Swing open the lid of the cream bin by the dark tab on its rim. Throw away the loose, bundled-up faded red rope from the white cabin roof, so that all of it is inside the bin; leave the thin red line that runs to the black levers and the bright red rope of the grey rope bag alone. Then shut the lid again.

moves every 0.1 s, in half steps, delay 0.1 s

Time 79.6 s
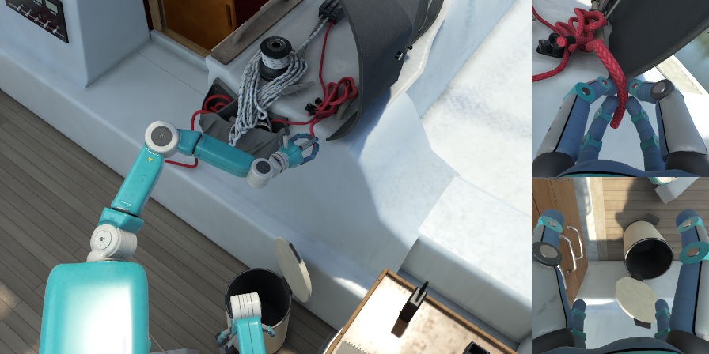C555 R492869375500600500487500599126t500427623i572500623m500572623r428500623e497825304 L539820509575515564538411476013t500515624i512500624m500488624r485500624e430799493

L490414482500518498500e467480502
L492412485503516495500
L493408487504514493500
L495410487504512493500
L495406487504512493500
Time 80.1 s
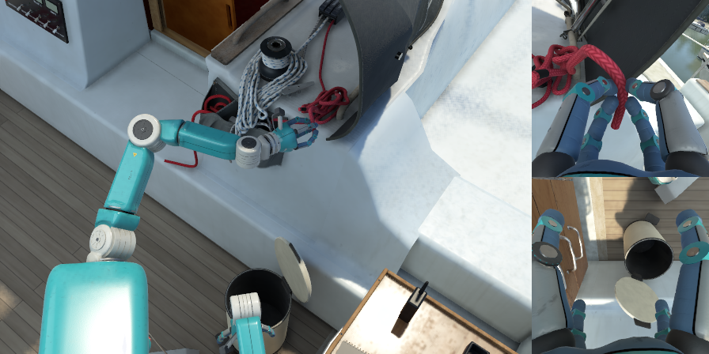C555 R492869375500600500487500599126t500427623i572500623m500572623r428500623e497825304 L536799504584513553532410471013t500515624i512500624m500488624r485500624e421795494

L494402485504508493500
L495402487506506492500e501474485
L496398484506504490500e504470481
L494396483506502490500e509470479
L494396483506502490500e513470476
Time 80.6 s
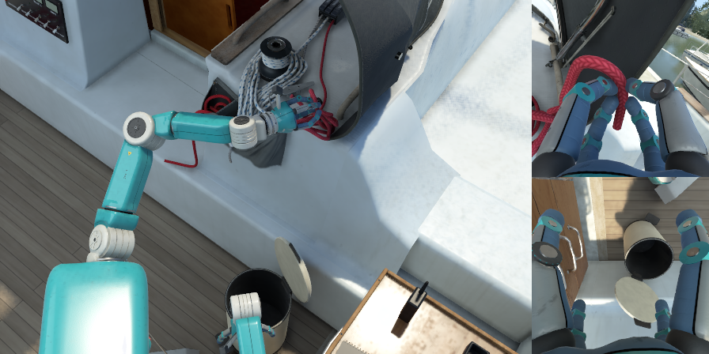C555 R492869375500600500487500599126t500427623i572500623m500572623r428500623e497825304 L536771500589504545522409464013t500515624i512500624m500489624r485500624e421789491

L494396485506502490500
L496396484504500491500
L496396484504500491500
L494396483506502490500
L494398485506502490500
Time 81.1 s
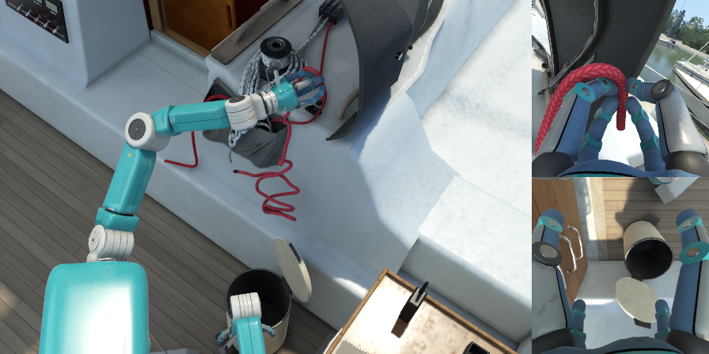C555 R492869375500600500487500599126t500427623i572500623m500572623r428500623e497825304 L535745497589495544515409461013t500515624i512500624m500489624r485500624e425781483

L496398484506500490500e525462451
L496402484506500490500e526464446
L495414487504500493500
L496436493503500495500
L497454495503502495500
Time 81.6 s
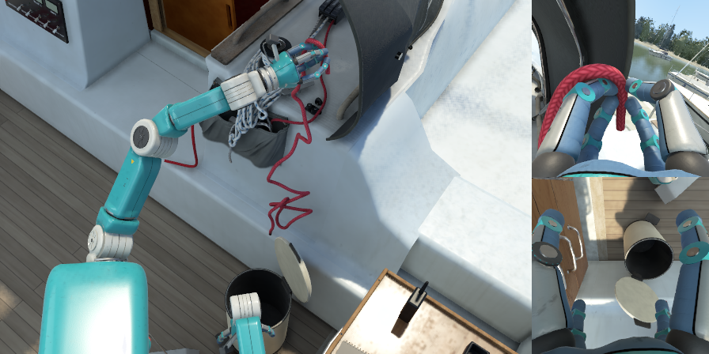C555 R492869375500600500487500599126t500427623i572500623m500572623r428500623e497825304 L534717493589485543506410456013t500515624i511500624m500489624r485500624e433772470

L497468495
hold
L498494499
hold
hold
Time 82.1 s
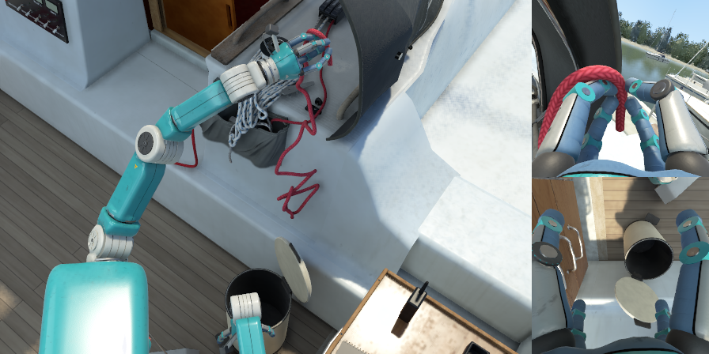C555 R492869375500600500487500599126t500427623i572500623m500572623r428500623e497825304 L535710491589483542504411455013t500515624i511500624m500489624r485500624e436770464

hold
hold
hold
hold
hold
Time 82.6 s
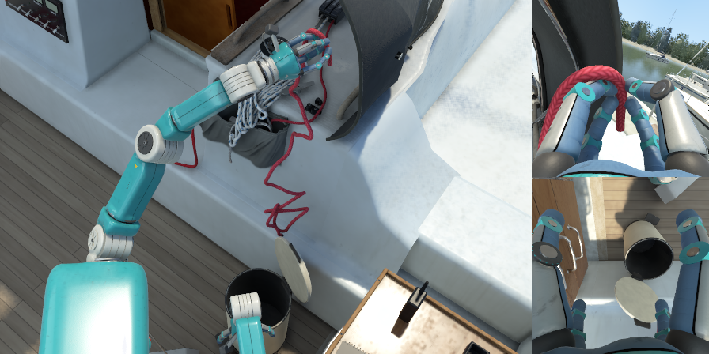C555 R492869375500600500487500599126t500427623i572500623m500572623r428500623e497825304 L534710492589483542504411455013t500515624i511500624m500489624r485500624e436770464

hold
hold
hold
hold
hold
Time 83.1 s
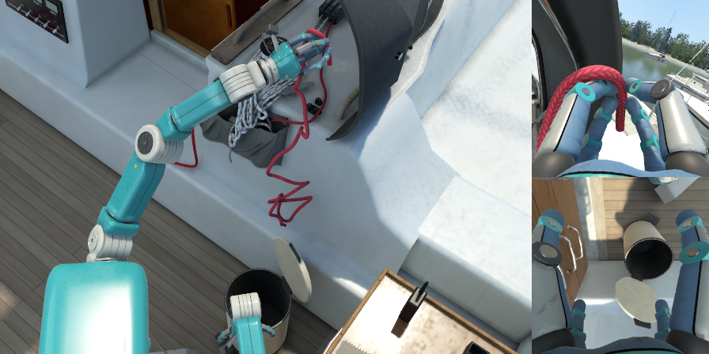C555 R492869375500600500487500599126t500427623i572500623m500572623r428500623e497825304 L534710492589483542504411455013t500515624i511500624m500489624r485500624e436770464

hold
hold
hold
hold
hold
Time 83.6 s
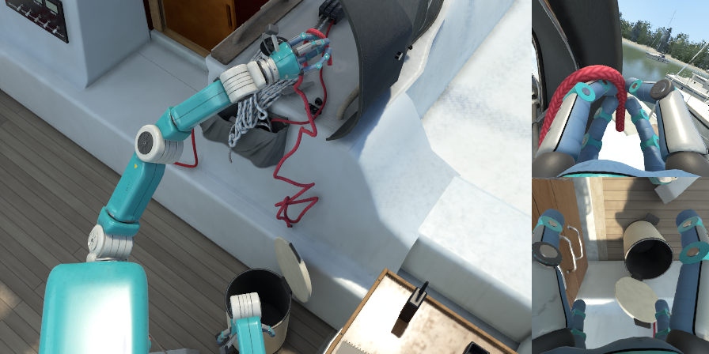C555 R492869375500600500487500599126t500427623i572500623m500572623r428500623e497825304 L534710492589483542504411455013t500515624i511500624m500489624r485500624e436770464

hold
hold
hold
hold
hold
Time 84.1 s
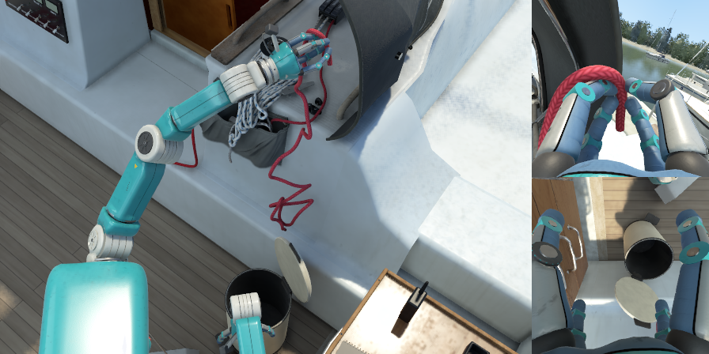C555 R492869375500600500487500599126t500427623i572500623m500572623r428500623e497825304 L534710492589483542504411455013t500515624i511500624m500489624r485500624e436770464

hold
hold
hold
hold
hold
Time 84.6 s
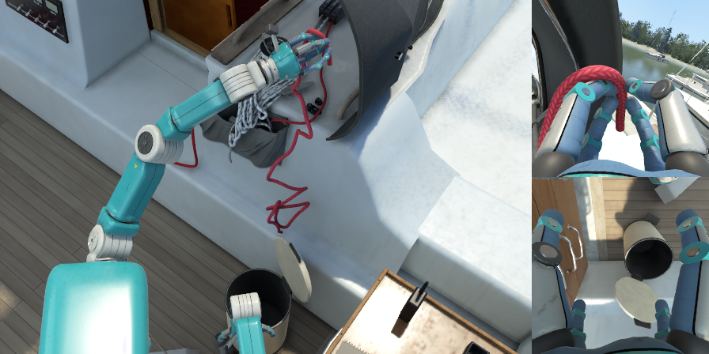C555 R492869375500600500487500599126t500427623i572500623m500572623r428500623e497825304 L534710492589483542504411455013t500515624i511500624m500489624r485500624e436770464

hold
hold
hold
hold
hold
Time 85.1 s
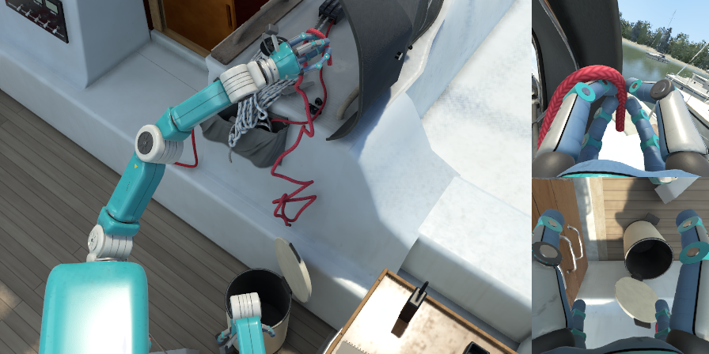C555 R492869375500600500487500599126t500427623i572500623m500572623r428500623e497825304 L534710492589483542504411455013t500515624i511500624m500489624r485500624e436770464

hold
hold
hold
hold
hold
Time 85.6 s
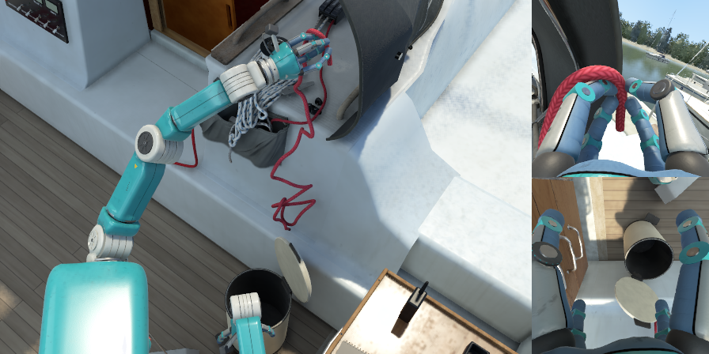C555 R492869375500600500487500599126t500427623i572500623m500572623r428500623e497825304 L534710492589483542504411455013t500515624i511500624m500489624r485500624e436770464

hold
hold
hold
hold
hold
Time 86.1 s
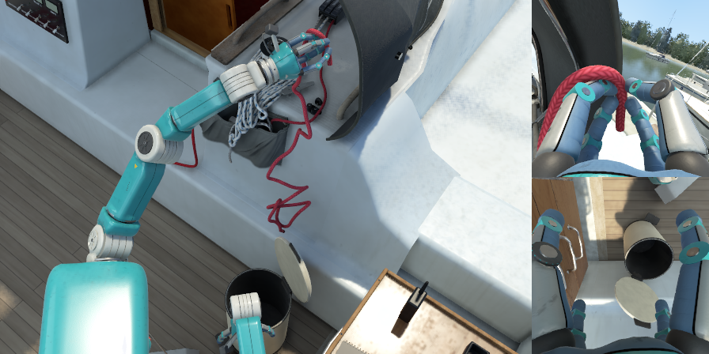C555 R492869375500600500487500599126t500427623i572500623m500572623r428500623e497825304 L534710492589483542504411455013t500515624i511500624m500489624r485500624e436770464

hold
hold
hold
hold
hold
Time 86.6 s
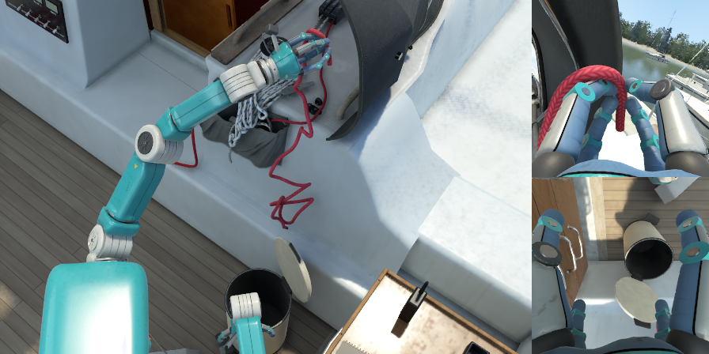C555 R492869375500600500487500599126t500427623i572500623m500572623r428500623e497825304 L534710492589483542504411455013t500515624i511500624m500489624r485500624e436770464

hold
hold
hold
hold
hold
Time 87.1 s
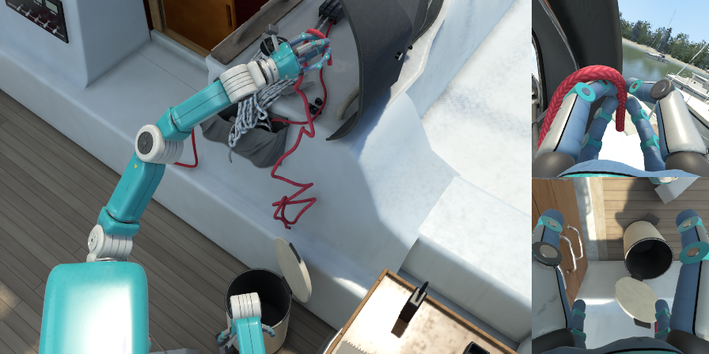C555 R492869375500600500487500599126t500427623i572500623m500572623r428500623e497825304 L534710492589483542504411455013t500515624i511500624m500489624r485500624e436770464

hold
hold
hold
hold
hold
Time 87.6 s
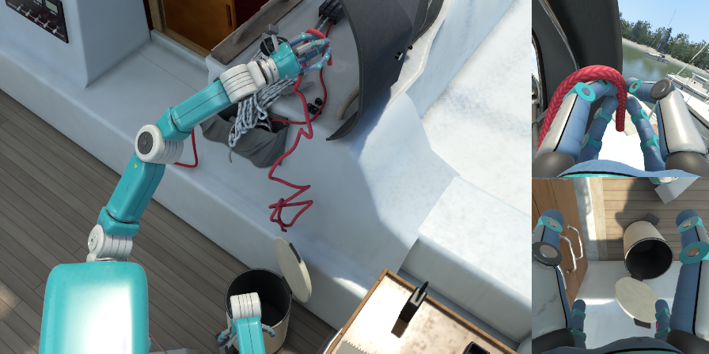C555 R492869375500600500487500599126t500427623i572500623m500572623r428500623e497825304 L534710492589483542504411455013t500515624i511500624m500489624r485500624e436770464

hold
hold
hold
hold
hold
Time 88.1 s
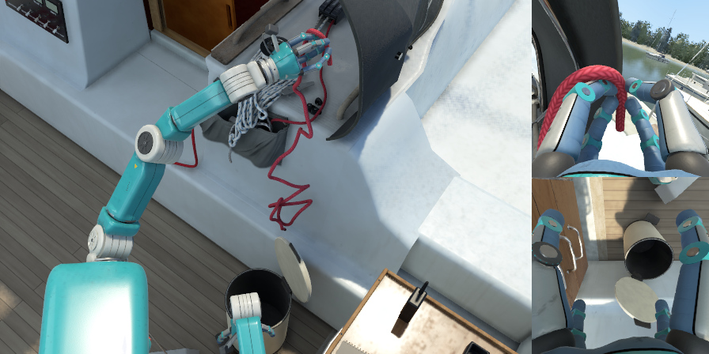C555 R492869375500600500487500599126t500427623i572500623m500572623r428500623e497825304 L534710492589483542504411455013t500515624i511500624m500489624r485500624e436770464

hold
hold
hold
hold
hold
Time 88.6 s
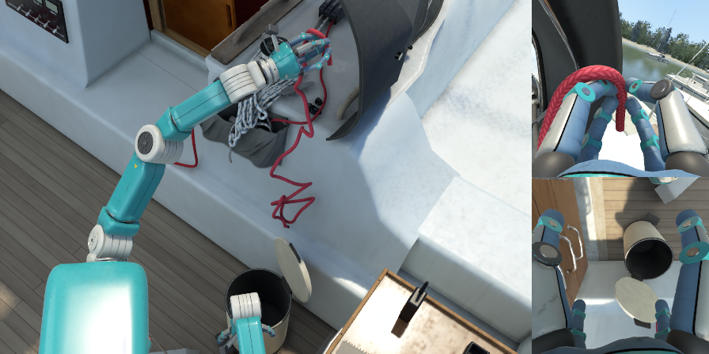C555 R492869375500600500487500599126t500427623i572500623m500572623r428500623e497825304 L534710492589483542504411455013t500515624i511500624m500489624r485500624e436770464

hold
hold
hold
hold
hold
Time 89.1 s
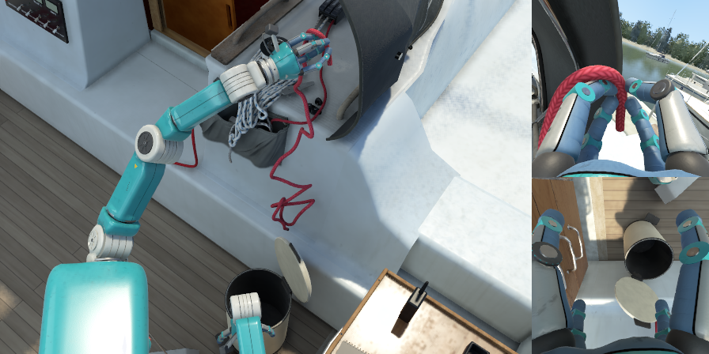C555 R492869375500600500487500599126t500427623i572500623m500572623r428500623e497825304 L534710492589483542504411455013t500515624i511500624m500489624r485500624e436770464

hold
hold
hold
hold
hold
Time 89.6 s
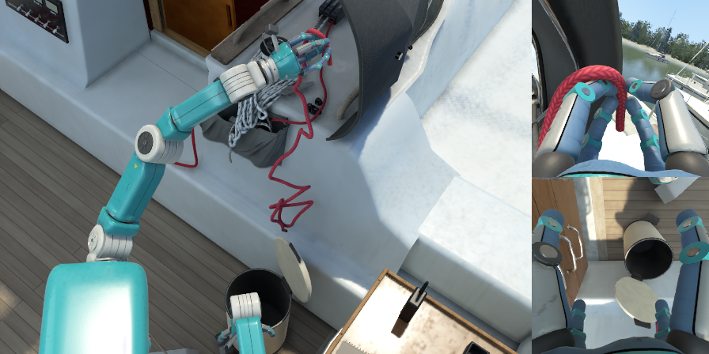C555 R492869375500600500487500599126t500427623i572500623m500572623r428500623e497825304 L534710492589483542504411455013t500515624i511500624m500489624r485500624e436770464

hold
hold
hold
hold
hold
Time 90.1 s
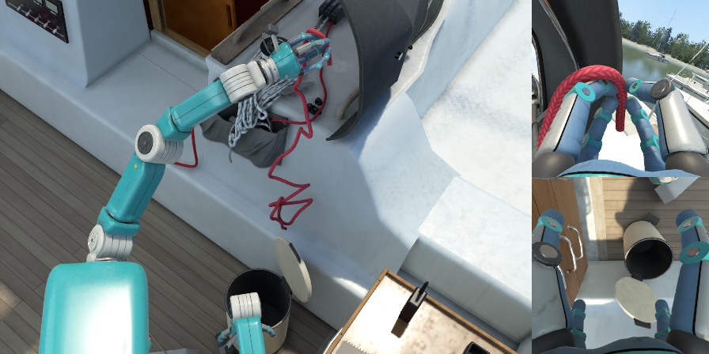C555 R492869375500600500487500599126t500427623i572500623m500572623r428500623e497825304 L534710492589483542504411455013t500515624i511500624m500489624r485500624e436770464

hold
hold
hold
hold
hold
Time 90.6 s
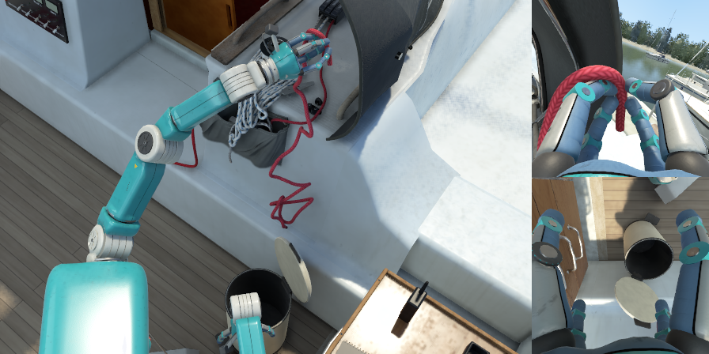C555 R492869375500600500487500599126t500427623i572500623m500572623r428500623e497825304 L534710492589483542504411455013t500515624i511500624m500489624r485500624e436770464

hold
hold
hold
hold
hold
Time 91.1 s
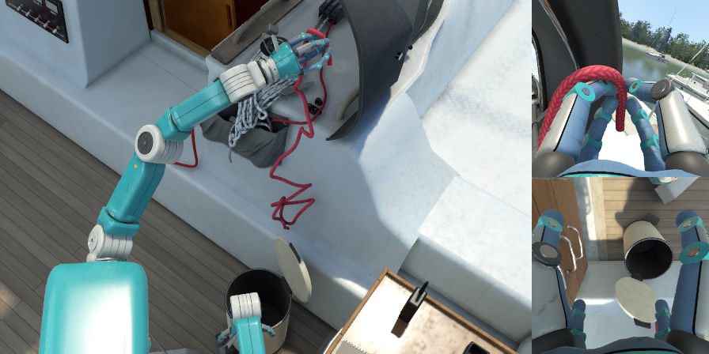C555 R492869375500600500487500599126t500427623i572500623m500572623r428500623e497825304 L534710492589483542504411455013t500515624i511500624m500489624r485500624e436770464

hold
hold
hold
hold
hold
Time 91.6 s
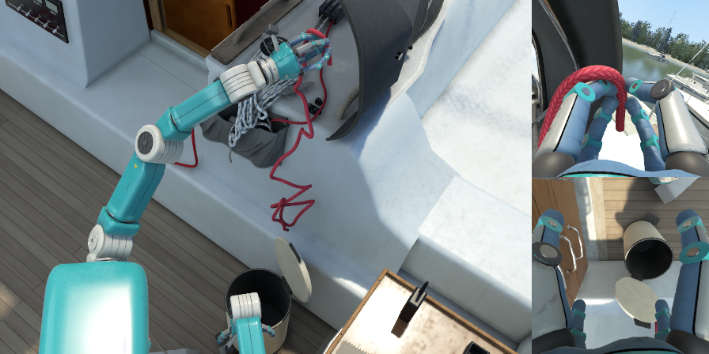C555 R492869375500600500487500599126t500427623i572500623m500572623r428500623e497825304 L534710492589483542504411455013t500515624i511500624m500489624r485500624e436770464

hold
L495496503
L491494506500498500500
L486494510
L482496510
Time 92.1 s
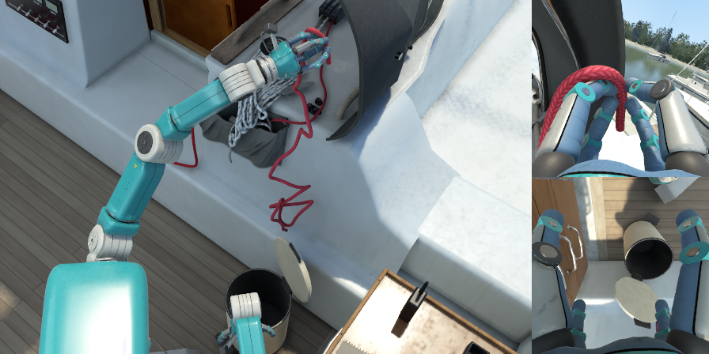C555 R492869375500600500487500599126t500427623i572500623m500572623r428500623e497825304 L534710493589483543504411455013t500515624i511500624m500489624r485500624e436770465

L476496510502498500500
L469494507
L464494503500498500500
L459498502e472508529
L452496497500496502500e473514531
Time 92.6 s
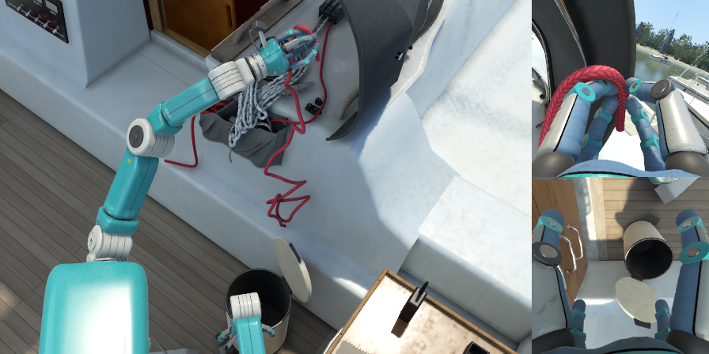C555 R492869375500600500487500599126t500427623i572500623m500572623r428500623e497825304 L526710495588483544505411455013t500515624i511500624m500489624r485500624e430770470

L448496496e473514531
L446494490502496500500e472514529
L445496486e478516528
L448496480500496500500e483514523
L451496477e485510516
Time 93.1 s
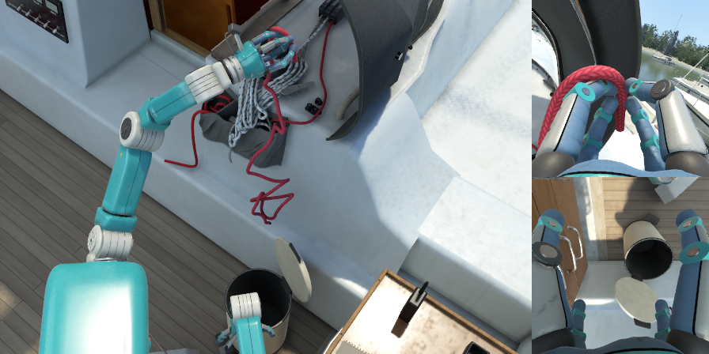C555 R492869375500600500487500599126t500427623i572500623m500572623r428500623e497825304 L514710493587482547506411455013t500515624i511500624m500489624r485500624e423774478

L455494468500496500500e490508511
L458496463e498506507
L463496455500496502500e502504501
L466496451e505498497
L473496439500496500500
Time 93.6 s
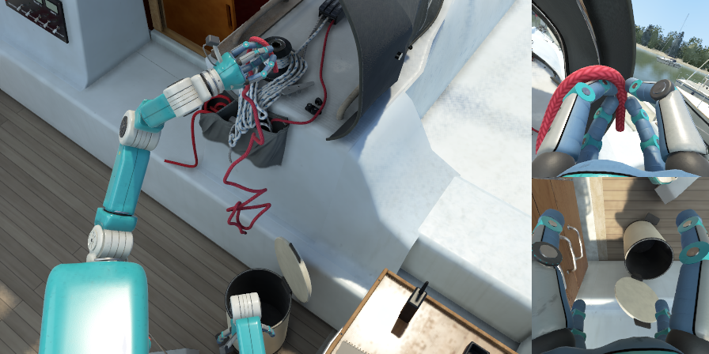C555 R492869375500600500487500599126t500427623i572500623m500572623r428500623e497825304 L502710483585483550508411456013t500515624i511500624m500489624r485500624e421776481

L479496429
L486496425502498500500e523486476
L493496428500498500500
L502498430500496502500
L502496432
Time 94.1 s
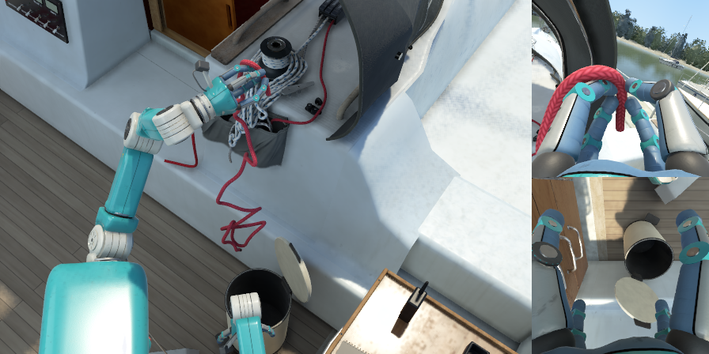C555 R492869375500600499487500599126t500427623i572500623m500572623r428500623e497825304 L498710464584483552509411456013t500515624i511500624m500489624r485500624e425773476

L509496434
L516496437500498500500
L521496440
L523496443
L523498451
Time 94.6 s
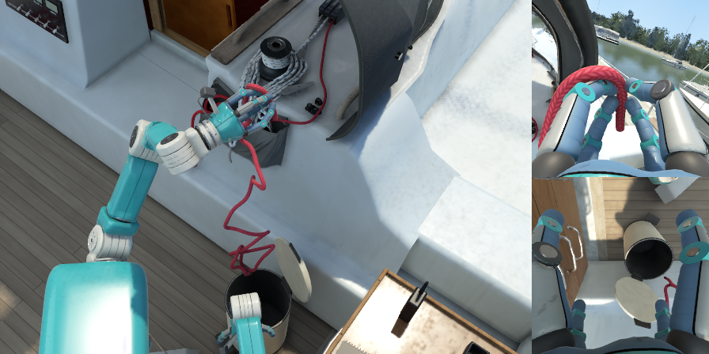C555 R492869375500600500487500599126t500427623i572500623m500572623r428500623e497825304 L503710447583483554510411456013t500515624i511500624m500489624r485500624e431768465

L522498456
L517496461
L514496466502498500500
L510496471
L509496477500500500500
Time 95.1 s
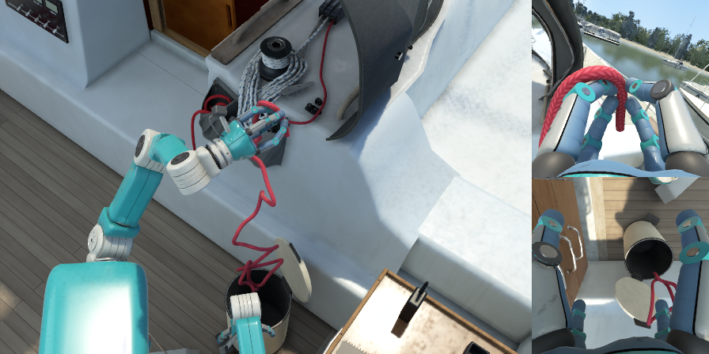C555 R492869375500600500487500599126t500427623i572500623m500572623r428500623e497825304 L508710436582483555510411456013t500515624i511500624m500489624r485500624e436765455

L506496484
L504496489
hold
hold
hold
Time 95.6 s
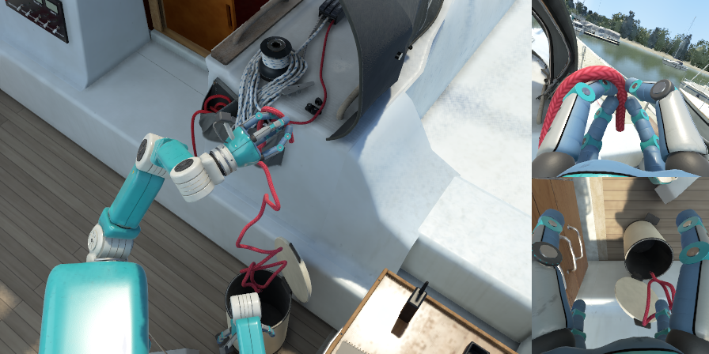C555 R492869375500600500487500599126t500427623i572500623m500572623r428500623e497825304 L510710432582483554510411456013t500515624i511500624m500489624r485500624e438764451

hold
hold
hold
hold
hold
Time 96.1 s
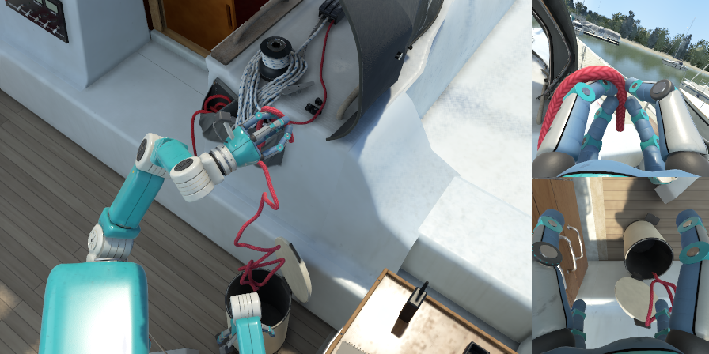C555 R492869375500600500487500599126t500427623i572500623m500572623r428500623e497825304 L510710433582483554510411456013t500515624i511500624m500489624r485500624e438764451

hold
hold
hold
hold
hold
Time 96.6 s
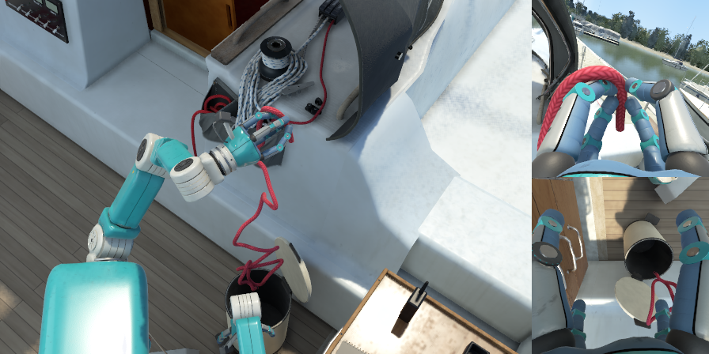C555 R492869375500600500487500599126t500427623i572500623m500572623r428500623e497825304 L510710433582483554510411456013t500515624i511500624m500489624r485500624e438764451

hold
hold
hold
hold
hold
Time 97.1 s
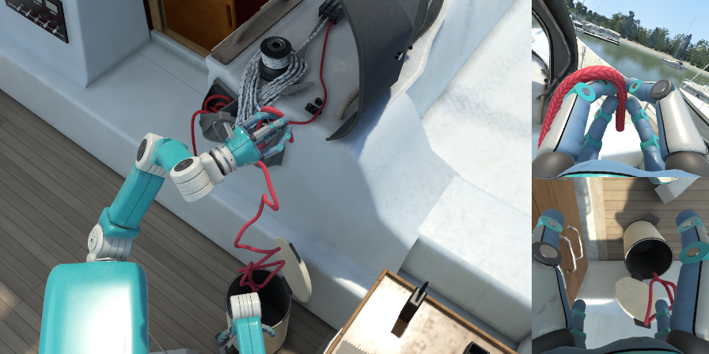C555 R492869375500600500487500599126t500427623i572500623m500572623r428500623e497825304 L510710433582483554510411456013t500515624i511500624m500489624r485500624e438764451

hold
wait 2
L498502499
L498508499
L498514500
L496522501e495504515
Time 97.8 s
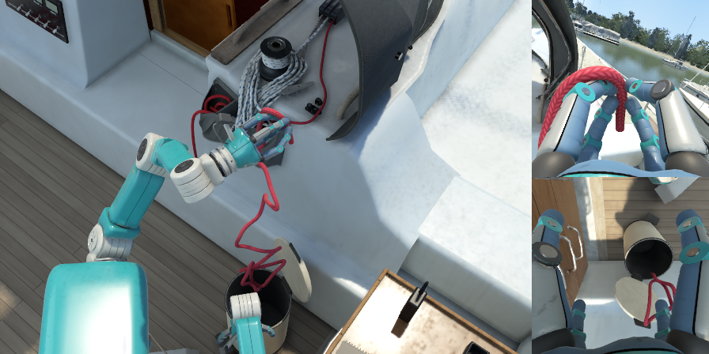C555 R492869375500600500487500599126t500427623i572500623m500572623r428500623e497825304 L510711432582483554510411456013t500515624i511500624m500489624r485500624e438765452

L498532500
L498538500
L500546502499500502500
L500552502
L500554500499500502500
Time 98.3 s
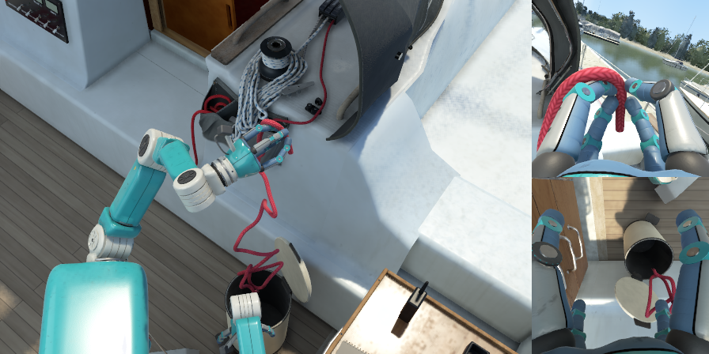C555 R492869375500600500487500599126t500427623i572500623m500572623r428500623e497825304 L510721433582483554511411456013t500515624i511500624m500489624r485500624e438768458

L500552502
L500554502499500504500
L500554502
L500556502497498505500
L499558502e502514518
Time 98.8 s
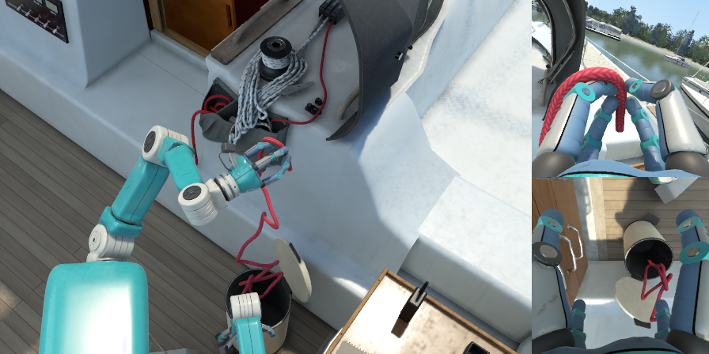C555 R492869375500600500487500599126t500427623i572500623m500572623r428500623e497825304 L511736433583486554513410457013t500515624i511500624m500489624r485500624e440773464

L498562500499500502500e500514518
L498566500499500502500e502516518
L498568500499500504500e497510515
L496568501499500504500e495506512
L494568499497500505500e498506509
